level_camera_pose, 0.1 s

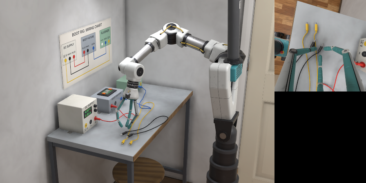R -64 867 1760, -17 96 -21, -74 2 68, 29, tips 0 -21 200, 18 10 199, -18 11 200. Base. Camera 914, 0 36 93, 100 1 0
R484717690483596479426502568029t500500500i500500500m500500500 B500500500

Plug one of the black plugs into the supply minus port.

R484718690482596479427502569029i501501501m499500500
